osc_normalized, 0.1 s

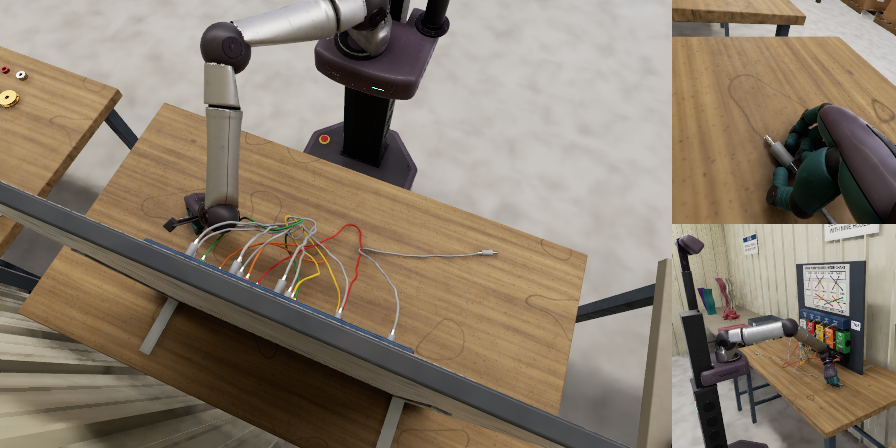R 617 -263 -3, 29 -26 -92, -67 -74 0, 13, tips 17 27 107, 17 67 108, 7 43 74, -10 40 66, -21 39 59. Base. Camera 837 254 998, -34 -14 -93, -39 92 0

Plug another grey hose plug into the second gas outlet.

[0.000, 0.000, 0.000, 0.000, 0.000, 0.000, 0.87, 0.000, 0.016, -0.001, 0.000, -0.015, 0.000, 0.000, 0.000, 0.000, 0.000, 0.000, 0.000, 0.000, 0.000, 0.000, 0.000, 0.000, 0.000]
